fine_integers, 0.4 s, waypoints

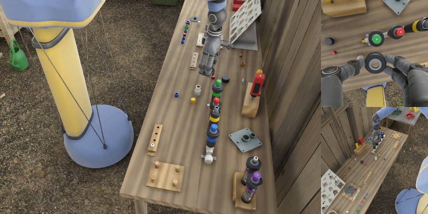R 783 -286 256, 1 0 -100, -37 -93 -1, 44, tips 0 -33 176, 15 33 177, -15 33 178. Base. Camera 720 -1337 1019, -11 70 -70, 99 16 0
78325,-28625,25587,-30811,5896,-119,4351,0,-3310,17577,1517,3284,17739,-1517,3298,17756,0,0,0

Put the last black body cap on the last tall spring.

82031,-44869,24185,-31441,-409,-145,2869,0,-983,16786,1517,1415,17243,-1517,1425,17267,0,0,-1
